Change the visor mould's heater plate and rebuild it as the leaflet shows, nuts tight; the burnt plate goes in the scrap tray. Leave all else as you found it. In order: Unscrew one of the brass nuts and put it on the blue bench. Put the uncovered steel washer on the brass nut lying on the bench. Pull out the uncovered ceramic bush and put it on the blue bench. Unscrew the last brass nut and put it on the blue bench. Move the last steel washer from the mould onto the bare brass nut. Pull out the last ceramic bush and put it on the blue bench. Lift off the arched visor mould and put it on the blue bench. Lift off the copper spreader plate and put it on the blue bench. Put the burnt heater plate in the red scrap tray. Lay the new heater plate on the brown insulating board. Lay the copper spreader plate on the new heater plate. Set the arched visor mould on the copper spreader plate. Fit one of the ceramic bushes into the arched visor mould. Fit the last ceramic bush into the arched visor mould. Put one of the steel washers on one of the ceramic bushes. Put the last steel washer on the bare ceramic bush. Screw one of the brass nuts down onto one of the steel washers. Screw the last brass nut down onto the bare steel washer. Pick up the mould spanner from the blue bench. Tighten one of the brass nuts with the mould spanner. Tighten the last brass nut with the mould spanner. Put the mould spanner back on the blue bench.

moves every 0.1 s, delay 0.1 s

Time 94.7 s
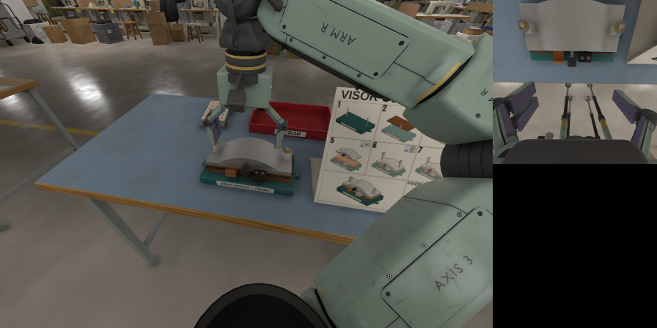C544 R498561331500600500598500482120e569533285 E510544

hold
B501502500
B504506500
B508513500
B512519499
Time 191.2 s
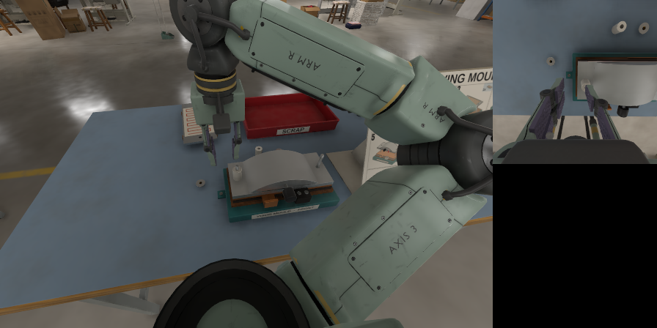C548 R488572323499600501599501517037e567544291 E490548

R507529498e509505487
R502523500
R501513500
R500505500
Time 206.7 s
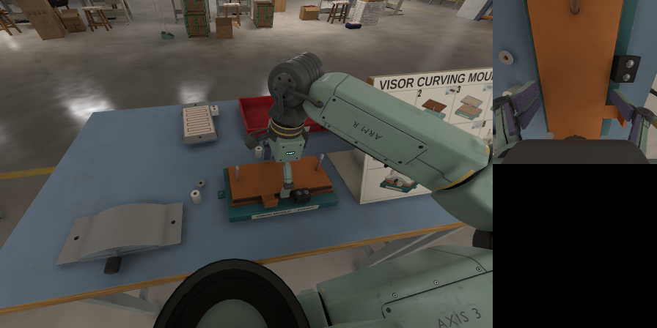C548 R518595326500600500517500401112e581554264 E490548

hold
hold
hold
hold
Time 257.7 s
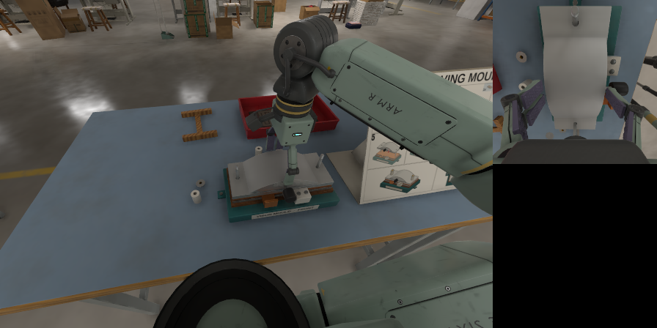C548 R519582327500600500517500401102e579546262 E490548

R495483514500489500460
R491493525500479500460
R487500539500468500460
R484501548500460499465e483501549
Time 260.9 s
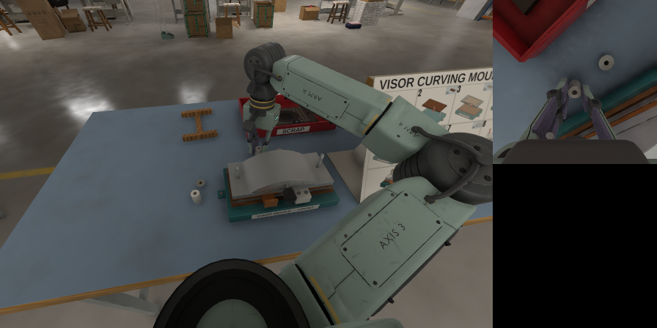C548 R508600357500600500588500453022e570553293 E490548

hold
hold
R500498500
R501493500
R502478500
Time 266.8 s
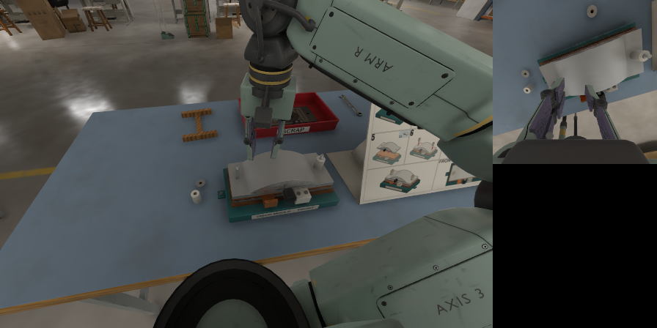C548 R504570323501600500599499485036e574539271 E490548

R440502489500486501500
R440506489500486501500
R444517490500486501500
R450529491500488501500e473508545
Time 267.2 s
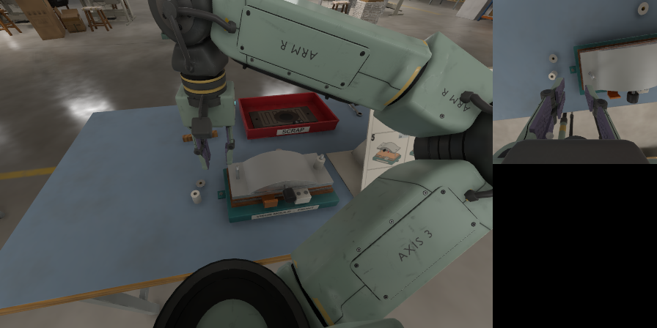C548 R483571319501600500600499503036e564535288 E490548

R464542494500491501500e482519539
R476548496500494501500e490520527
R489541498e497515513
R496529499500499501500e501511506
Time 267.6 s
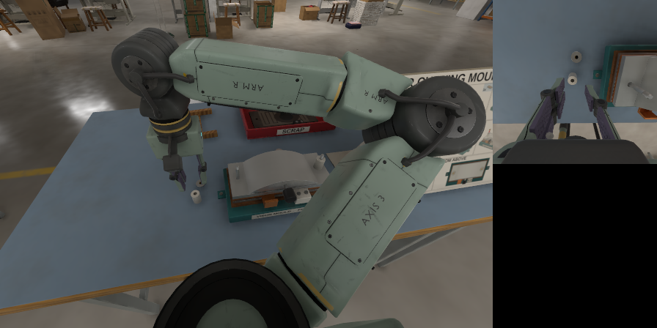C548 R467588316501600500599499517036e555539303 E490548

R500514500
R500506500
hold
hold
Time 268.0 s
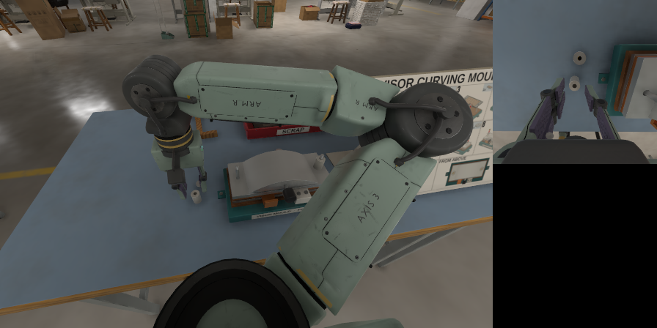C548 R466594316500600500599500517036e556542305 E490548

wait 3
R500507500
R500513500
R500516499
R500515499
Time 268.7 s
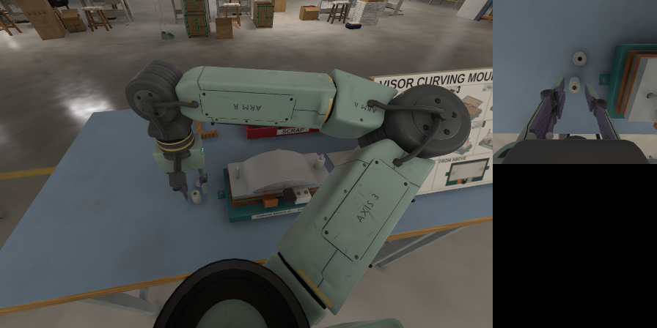C548 R466595316500600500599500517036e556543305 E490548

R500509500
hold
hold
R500500500500500500474
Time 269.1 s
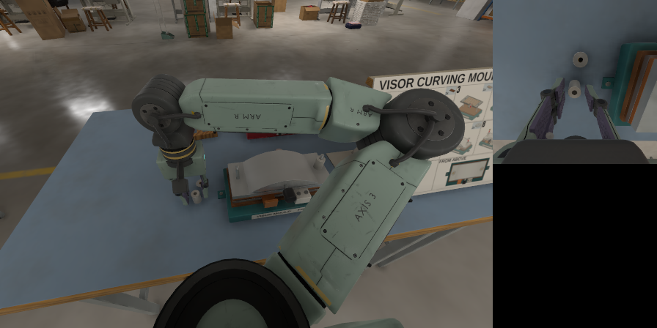C548 R466600316500600500599500517036e556544306 E490548

hold
hold
hold
hold
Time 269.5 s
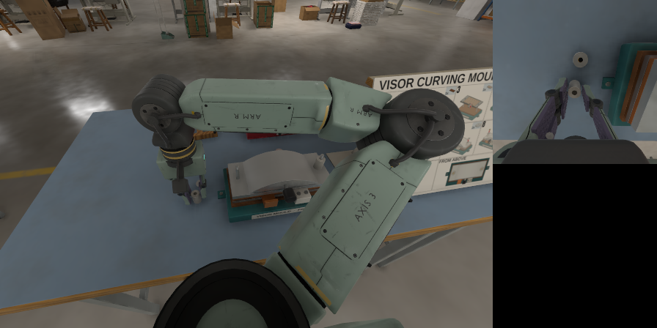C548 R466600316500600500599500517021e556544306 E490548

hold
hold
hold
R500498500
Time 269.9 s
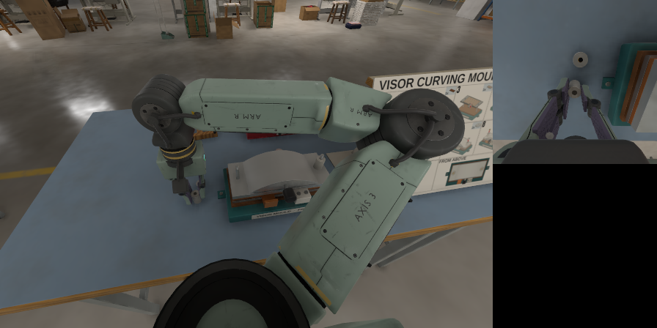C548 R466600316500600500599500517020e556544306 E490548

R500493500
R501479500
R503463501
R509449502e501484488
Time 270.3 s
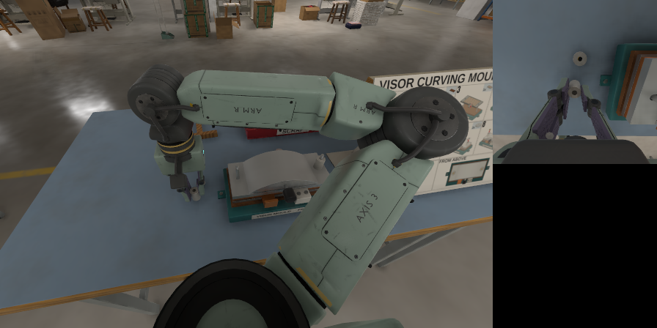C548 R466594316500600500599500517020e556543305 E490548

R515444503e504484484
R525446505e509490482
R535453508e514498481
R546467511e521508479
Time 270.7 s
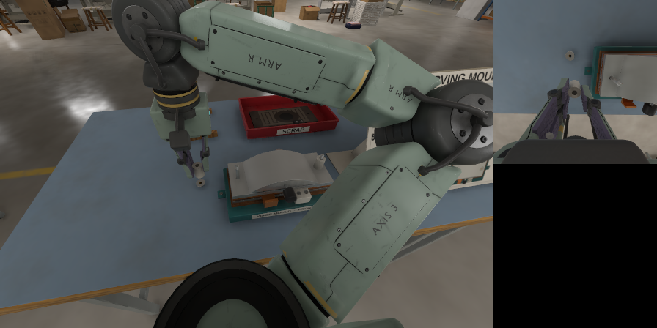C548 R474572318499600500598500517020e558538299 E490548

R550481511e524514477
R541498509e521510475
R526511506e515502476
R513517503e510502484
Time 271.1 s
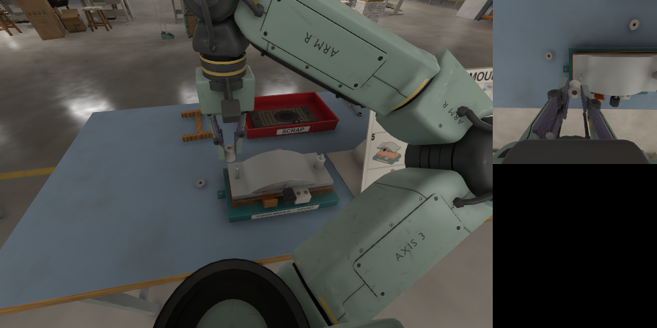C548 R491566321499600500599501517020e567542290 E490548

R505514501e506504493
R501509500
hold
hold
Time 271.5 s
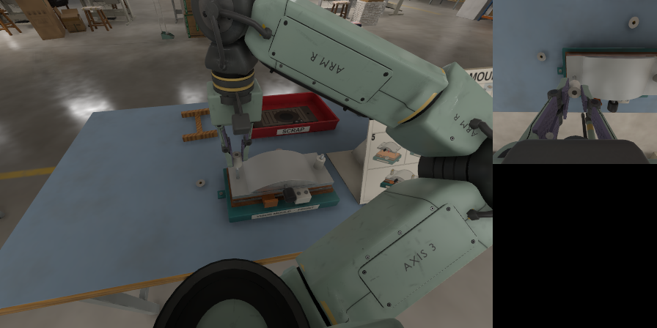C548 R493571322500600500599500517020e570543286 E490548

hold
R500501500
R500502500
R500505500
R500508500
R500510500
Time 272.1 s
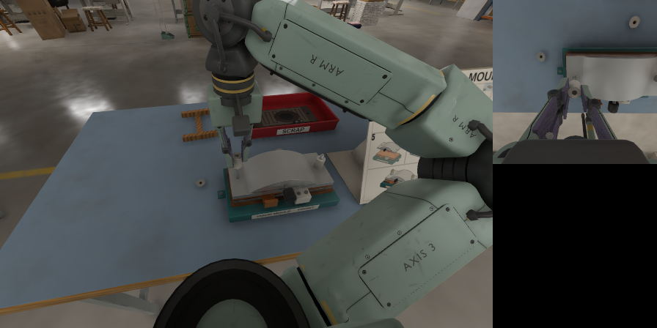C548 R493572322500600500599500517020e570544286 E490548

R500509500
R500505500
hold
hold
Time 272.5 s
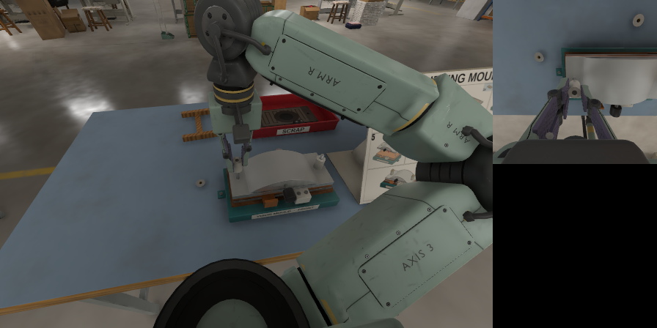C548 R493576322500600500599500517020e571545286 E490548

R499508500
R499516500
R500520500
R500516500
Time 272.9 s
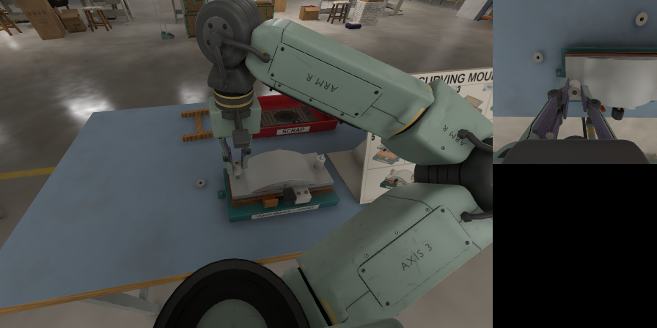C548 R493579322500600500598500517020e571547287 E490548

R500510500
hold
hold
hold
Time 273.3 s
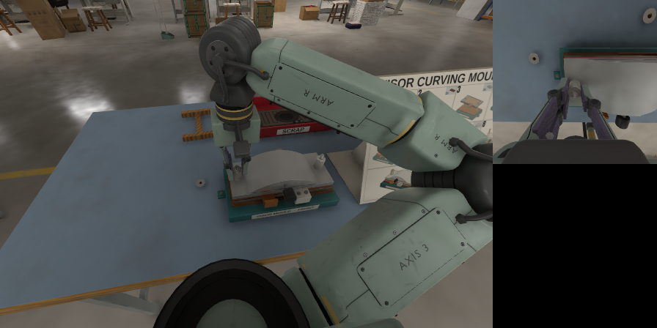C548 R493583322500600500599500517020e572550287 E490548

R500500500500500500512
hold
hold
hold
hold
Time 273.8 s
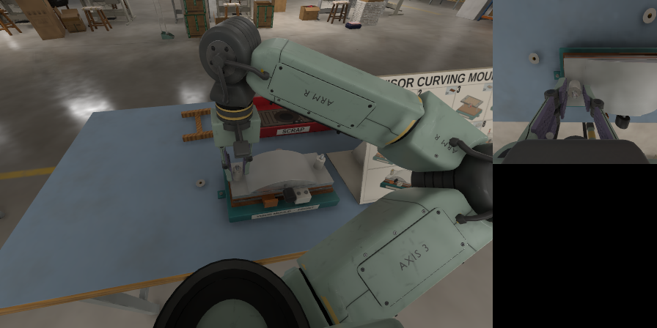C548 R493583322500600500599500517031e572550287 E490548

hold
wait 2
R500495500e499495498
R500488500e498491497
R500478500
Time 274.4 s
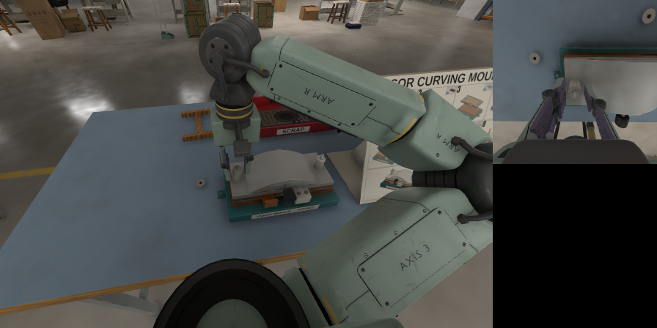C548 R493583322500600500598500517032e572549286 E490548

R499471500500500500506
R491472502
R481479505
R464494510e476479523
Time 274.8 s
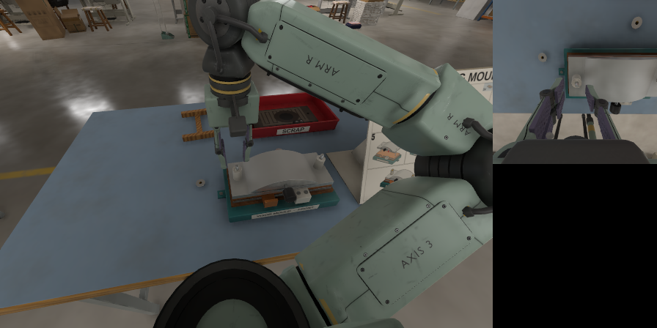C548 R492572322500600500599500517038e569543287 E490548

R452509512e470481530
R450527512e470489532
R459541510e477504531
R471552507e487526533
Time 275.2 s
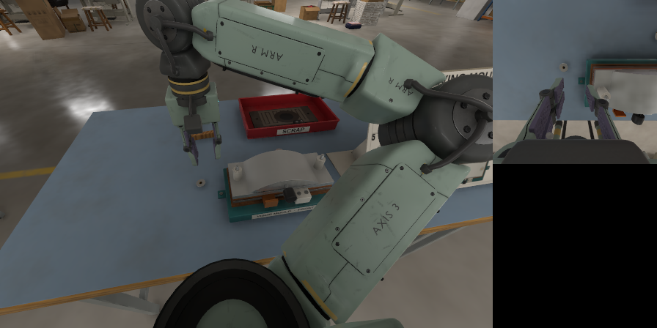C548 R473577327501600500599499517038e558536298 E490548

R482555504e495534528
R491546502
R497532500
R500517499
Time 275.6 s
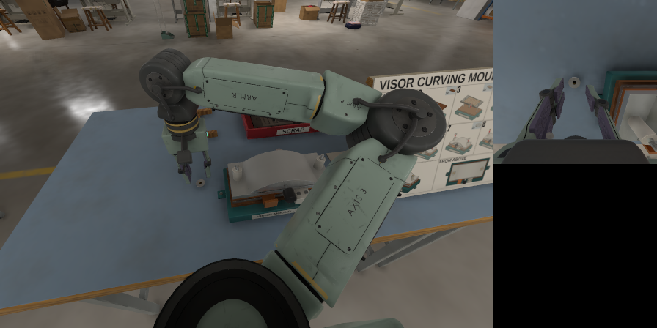C548 R466597329501600500599500517038e554546309 E490548

hold
hold
hold
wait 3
R500504500
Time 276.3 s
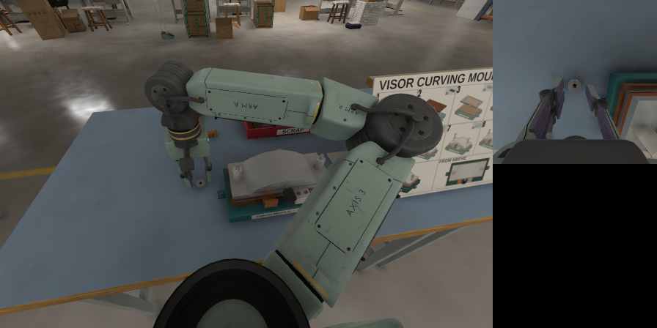C548 R467600328500600500599500517038e555548309 E490548

R500509500
R500511500
R500510500
hold
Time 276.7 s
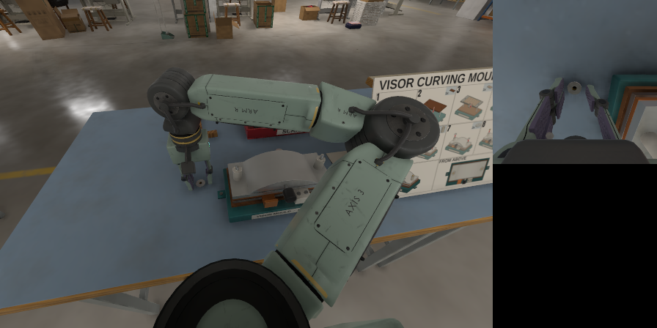C548 R467603328500600500598500517038e555549310 E490548

hold
R500500500
R500500500500500500476
hold
hold
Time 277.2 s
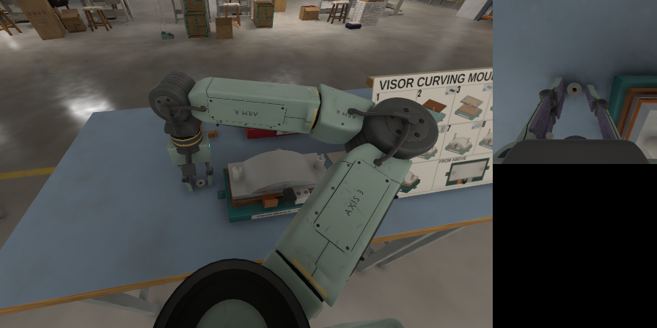C548 R467604328500600500599500517037e555550310 E490548

hold
hold
hold
hold
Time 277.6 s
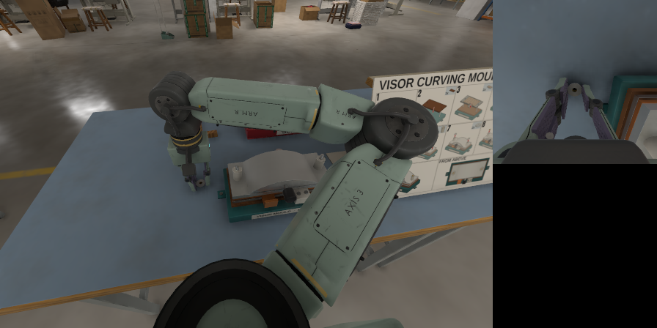C548 R467604328500600500599500517024e555550310 E490548

hold
R500498500
R500494500
R501480500
R503464500
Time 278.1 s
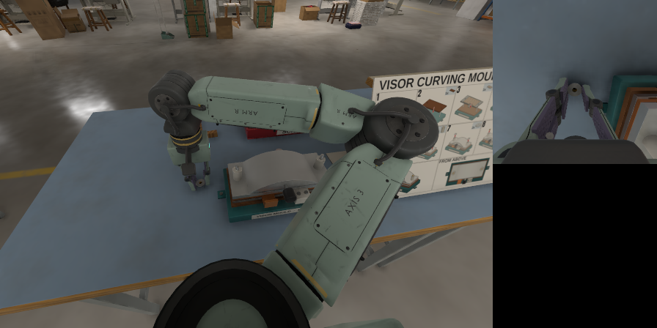C548 R467603328500600500598500517024e555550310 E490548

R508451498
R515445496
R526448494e512484477
R537455491
